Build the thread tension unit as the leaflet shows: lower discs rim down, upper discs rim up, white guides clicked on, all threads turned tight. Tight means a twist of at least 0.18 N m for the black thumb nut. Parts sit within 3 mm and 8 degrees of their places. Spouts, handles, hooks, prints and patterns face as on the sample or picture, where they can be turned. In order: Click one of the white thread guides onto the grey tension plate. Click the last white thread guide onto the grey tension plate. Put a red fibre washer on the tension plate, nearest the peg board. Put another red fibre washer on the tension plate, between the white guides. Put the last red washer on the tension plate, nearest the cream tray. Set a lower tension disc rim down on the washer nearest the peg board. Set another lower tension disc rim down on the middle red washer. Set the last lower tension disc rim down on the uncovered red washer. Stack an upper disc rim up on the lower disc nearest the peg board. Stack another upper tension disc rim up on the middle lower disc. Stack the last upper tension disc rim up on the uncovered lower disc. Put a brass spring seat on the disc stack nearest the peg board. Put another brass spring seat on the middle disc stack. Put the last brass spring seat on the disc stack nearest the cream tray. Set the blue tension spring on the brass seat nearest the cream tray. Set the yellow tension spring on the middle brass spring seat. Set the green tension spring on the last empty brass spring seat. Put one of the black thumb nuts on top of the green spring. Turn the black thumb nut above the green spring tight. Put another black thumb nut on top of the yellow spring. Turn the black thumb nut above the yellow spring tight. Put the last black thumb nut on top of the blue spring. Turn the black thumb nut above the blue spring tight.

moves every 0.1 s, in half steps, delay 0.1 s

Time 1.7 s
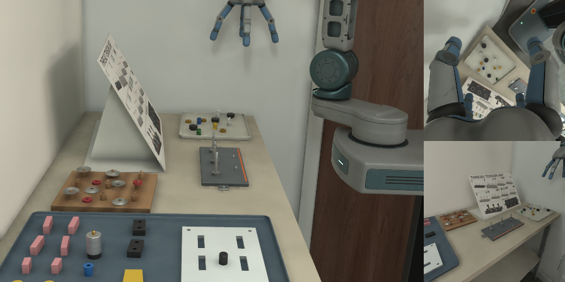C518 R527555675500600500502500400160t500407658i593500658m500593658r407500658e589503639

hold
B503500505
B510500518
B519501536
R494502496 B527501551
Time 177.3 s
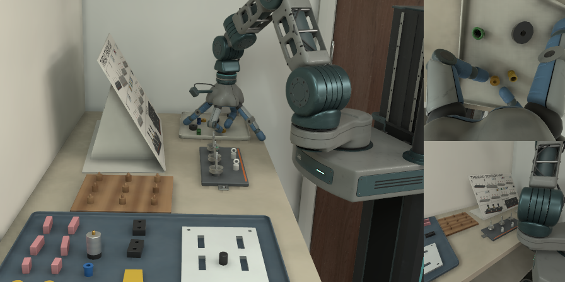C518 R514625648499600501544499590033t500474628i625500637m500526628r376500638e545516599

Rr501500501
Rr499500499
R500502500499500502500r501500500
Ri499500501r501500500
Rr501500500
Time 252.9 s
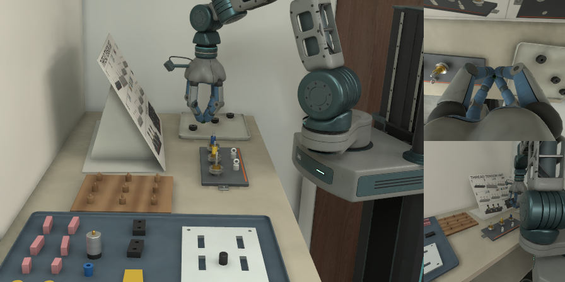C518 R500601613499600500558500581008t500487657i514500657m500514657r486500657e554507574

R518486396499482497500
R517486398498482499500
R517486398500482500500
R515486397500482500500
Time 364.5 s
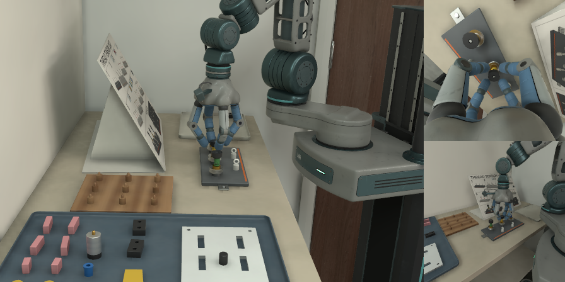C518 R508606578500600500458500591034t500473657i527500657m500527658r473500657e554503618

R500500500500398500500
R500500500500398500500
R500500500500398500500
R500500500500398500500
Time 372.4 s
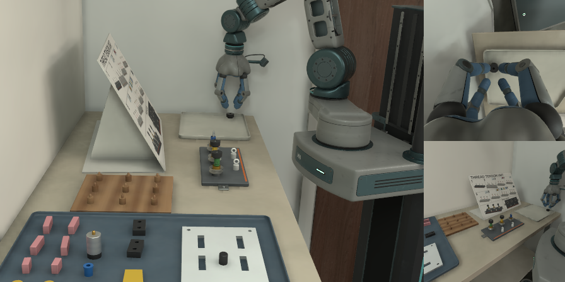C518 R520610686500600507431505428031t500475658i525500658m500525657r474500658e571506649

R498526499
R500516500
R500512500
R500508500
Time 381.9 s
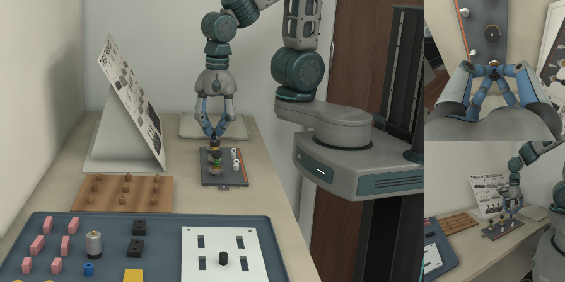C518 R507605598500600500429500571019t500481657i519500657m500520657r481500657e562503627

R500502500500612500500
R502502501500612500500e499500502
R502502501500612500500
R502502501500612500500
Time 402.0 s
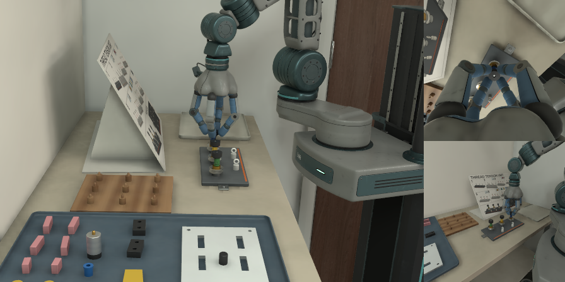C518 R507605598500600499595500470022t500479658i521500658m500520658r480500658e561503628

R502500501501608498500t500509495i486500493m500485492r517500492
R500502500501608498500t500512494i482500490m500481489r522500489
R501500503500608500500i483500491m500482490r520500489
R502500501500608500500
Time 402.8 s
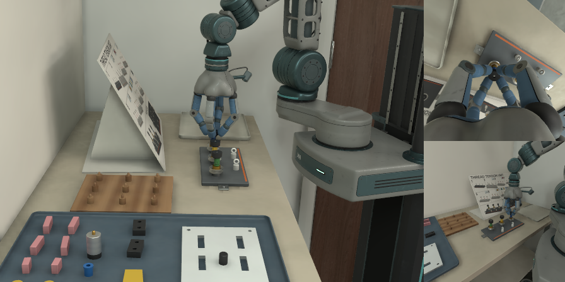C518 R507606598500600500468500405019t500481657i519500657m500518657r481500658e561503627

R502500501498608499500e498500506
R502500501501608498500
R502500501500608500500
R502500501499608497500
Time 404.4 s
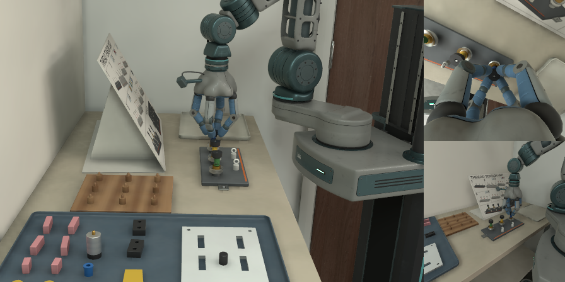C518 R507606598500600500527500596019t500481656i519500657m500518657r482500658e561502626

R500500500500564500500
hold
Rt500508496i486500493m499485492r516500492
R500500500500500500500t500507497i489500495m499488494r513500494
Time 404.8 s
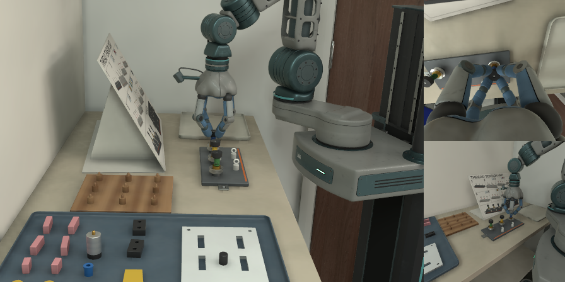C518 R507606598500600499576501565019t500480657i519500657m500518657r482500658e561503626

hold
Rt500505498i491500496m500491496r510500496
R500500500500496500500t500502499i497500498m500497498r504500498
R500500500500490500500t500499500i501500500m500501500r499500500
R500500500500478500500t500497500i503500500m500503500r497500500
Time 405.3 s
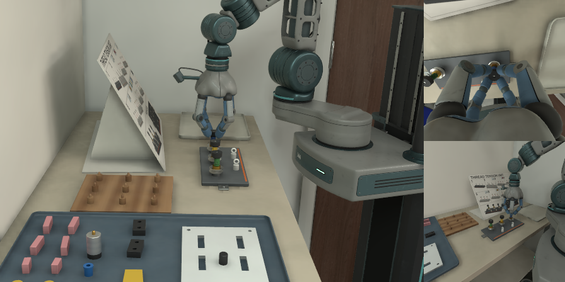C518 R507606598500600499574501567021t500480657i520500657m500519657r481500658e561503626

R500500500500462500500t500495500i505500500m500505500r495500500
R500500500500438500500
R500500500500418500500t500498500m500504500r495500499
R500500500500402500500t500499500i502500500m500503500
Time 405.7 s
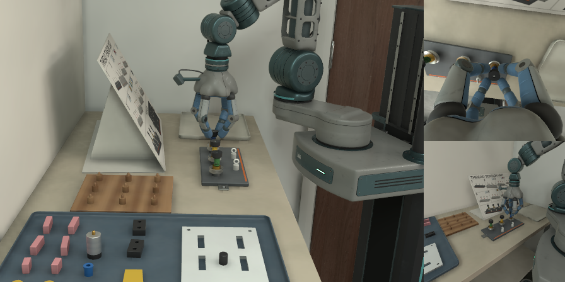C518 R507606598500600499546501589030t500475657i525500657m500524657r476500658e561503626

R500500500499394502500
R500500500499390502500t500499500r499500500
R500500500500388500500
R500500500500390500500
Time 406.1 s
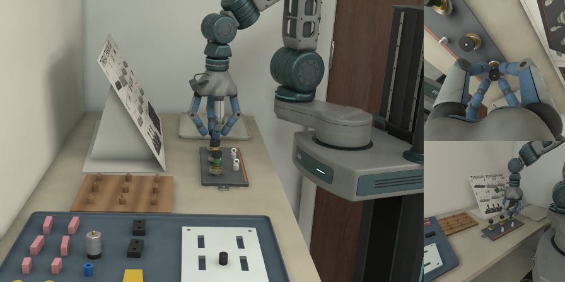C518 R507606598500600499480501598033t500474657i526500657m500526657r474500657e561503627

R500500500500390500500
R500498500499390502500
R500500500499390502500
R500500500500390500500
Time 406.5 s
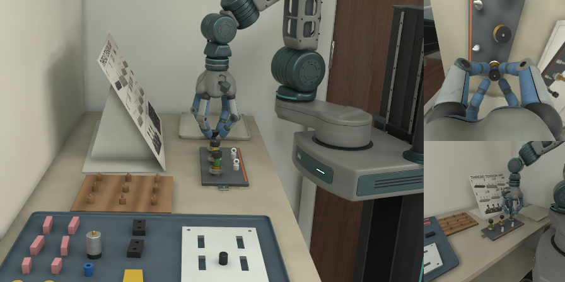C518 R507606598500600499410500544033t500474657i526500657m500526657r473500657e561503627

R500500500502390501500
R500500500502390501500
R500500500500388500500
R500500500500388500500
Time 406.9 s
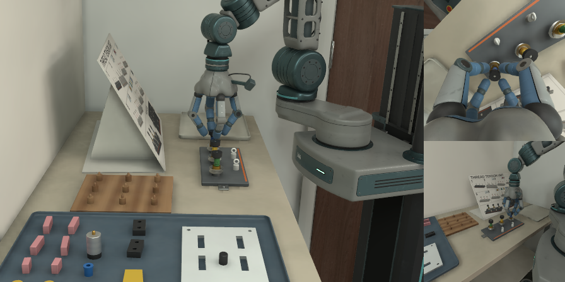C518 R507606598500600500406500465033t500474657i526500657m500526657r473500657e561503627

R500500500499390502500
R501500498499390502500
R500500500500390500500
R498500499502390501500
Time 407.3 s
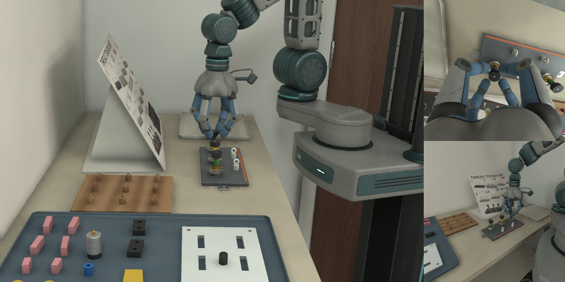C518 R507606598500600499462499408033t500474657i526500657m500526657r473500657e561503628

R500500500502390501500
R500500500500390500500
R500500500500390500500
R500500500499390502500
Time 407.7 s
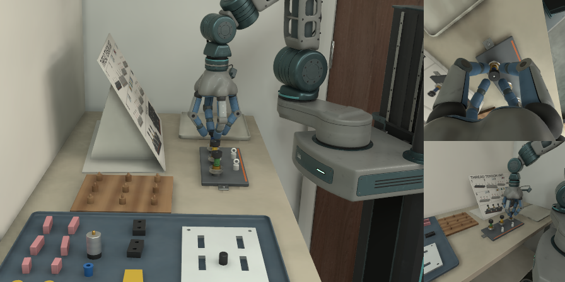C518 R507606598500600499541499409033t500474657i526500657m500526657r473500657e561503627

R500500500499390502500
R500500500499390502500
R500500500500388500500
R500498500502388501500
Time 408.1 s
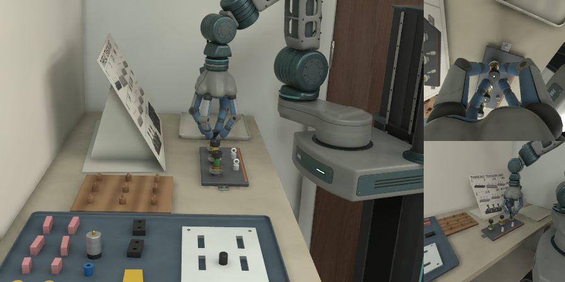C518 R507606598500600499595500467033t500474657i526500657m500526657r473500657e561503628

R500498500499398502500
R500500500499436502500
R500500500500476500500
hold
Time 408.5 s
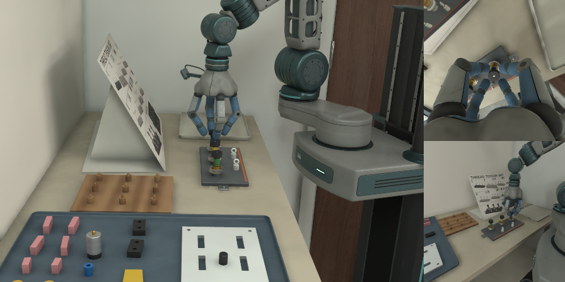C518 R507606598500600499597500526033t500474657i526500657m500526657r473500657e561503628

hold
R500500500500506500500t500504500i496500500m500495500r505500500
R500500500500514500500
R500500500500532500500r505500500
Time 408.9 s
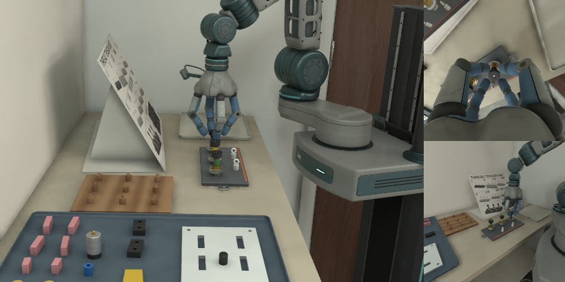C518 R507606598500600499597500524030t500476657i525500657m500524657r475500657e561503628

R500500500500552500500t500504500i496500500m500495500r505500500
R500500500500578500500i496500500m500495500r505500500
R500500500500598500500t500504500i496500500m500495500r505500500
R500500500500608500500t500500499i499500500m500498499r502500499
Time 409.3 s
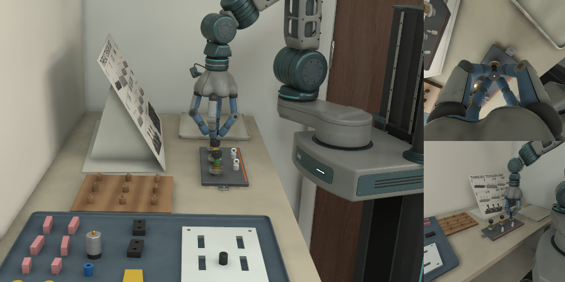C518 R507606598500600499598500478022t500479657i521500657m500520658r480500658e561503628

R500502500501612498500t500509496i486500493m500485492r515500492e498502506
R500502500501612498500t500517490i474500484m500473483r528500483
R501500503500612500500t500523486i465500476m500465475r535500476
R500500500500612500500t500522487i467500478m500466476
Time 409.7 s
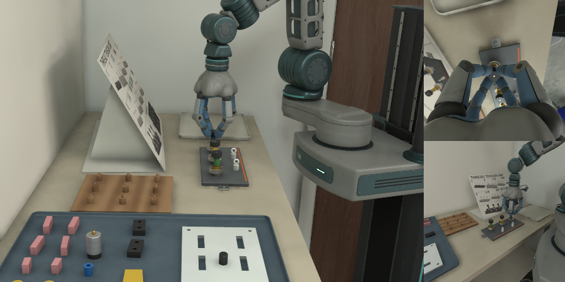C518 R507606598500600500551500414018t500481656i519500656m500518657r481500657e560503628

R502498501498612499500t500521488
R502498501499612497500
R502498501501612498500
R502498501501612498500
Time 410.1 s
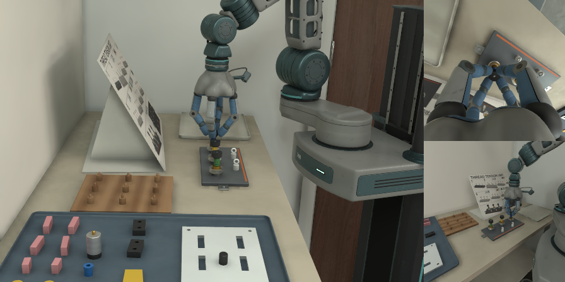C518 R507606598500600499471499404017t500482656i518500656m500518657r482500657e561503628

R502498501500612500500
R502498501500612500500
R502498501499612497500
R502498501499612497500
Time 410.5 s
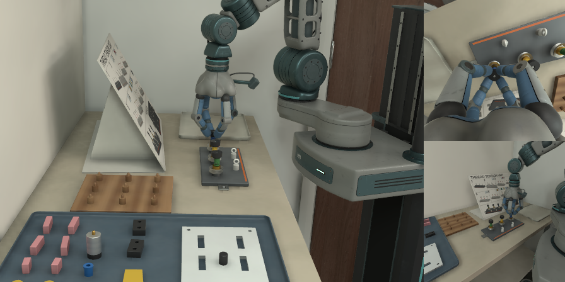C518 R507606598499600500415499447017t500482656i518500656m500518657r482500657e561503628

R502498501501610498500
R502498501500610500500
R502498501500608500500
R502498501500590500500
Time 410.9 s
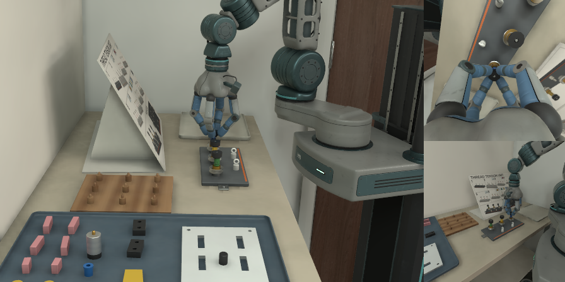C518 R507606598500600500406500535017t500482656i519500656m500518657r482500657e561503627

R502498501498568499500
R502498501498558499500
R500498500500556500500e496500505
R500498500501556498500
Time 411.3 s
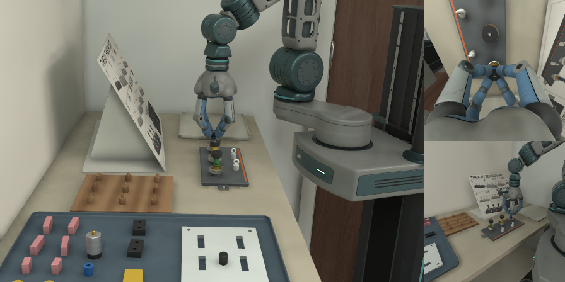C518 R507606598500600499436500577017t500482656i518500656m500518657r482500657e561503627

R502498501500556500500
R500498500500556500500
R500498500500556500500
R500498500498556499500
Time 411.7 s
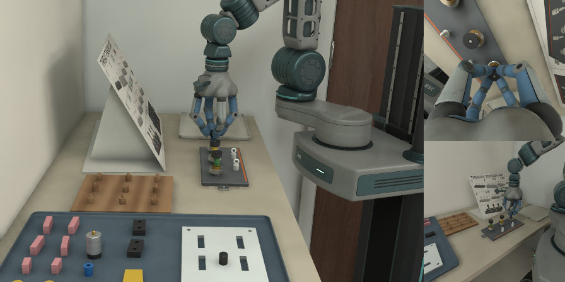C518 R507606598500600500473500596017t500481656i519500656m500518657r482500657e561502627

R500498500498556499500
R500498500500556500500
R500498500500556500500
R500498500500556500500
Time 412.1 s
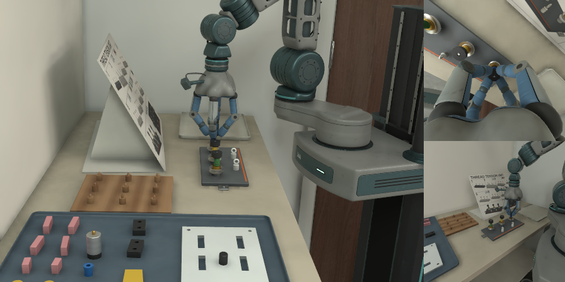C518 R507606598500600500514500599017t500481656i518500656m500518657r482500657e561502627

R500498500500556500500
R500498500500556500500
R500498500500556500500
R500498500500556500500
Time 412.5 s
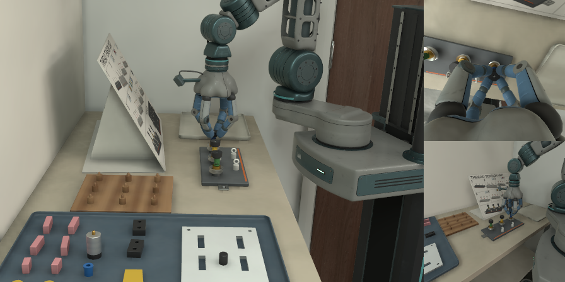C518 R507606598500600499553500585017t500481656i518500656m500518657r482500657e561502626

R500498500500552500500
R500498500500534500500
hold
hold
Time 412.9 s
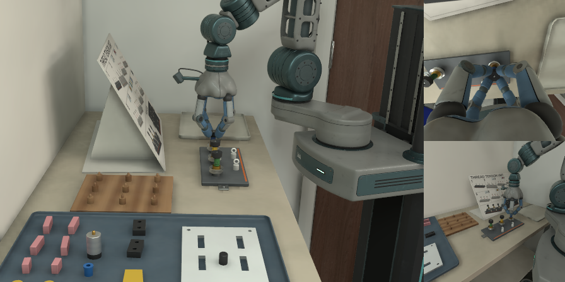C518 R507606598500600499575500566017t500481656i518500656m500518657r482500657e561502626

hold
Rt500520489i467500477
hold
hold
R500496500
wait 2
Rt500510495i482500490m500482490r518500490
R500498500500498500500t500499500i499500500m500499500r499500500
R500498500500492500500t500498500i502500500m500502500r498500500
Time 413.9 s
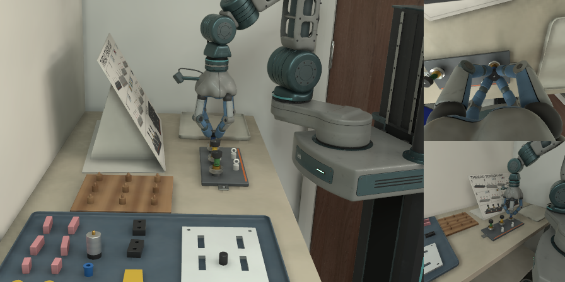C518 R507606598500600499575500566018t500481656i519500656m500518657r482500657e561502626

R500498500500482500500t500496500i504500500m500504500r496500500
R500498500499466502500i504500499m500504499
R500498500499448502500t500497500
R502500501500426500500i503500500m500504500r496500500
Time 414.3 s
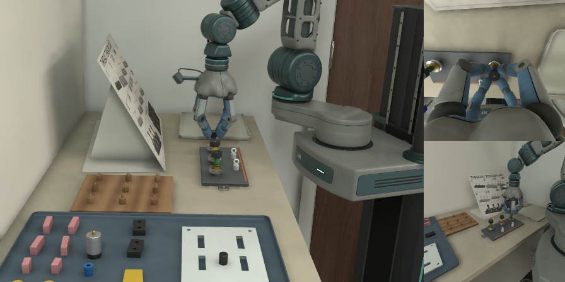C518 R507606598500600499561501579026t500477656i523500656m500522657r478500657e562502626

R500502500500408500500t500498501
R500500500500400500500t500498501i502500501
R500498500500398500500i502500501r498500500
R500500500500398500500m500501500
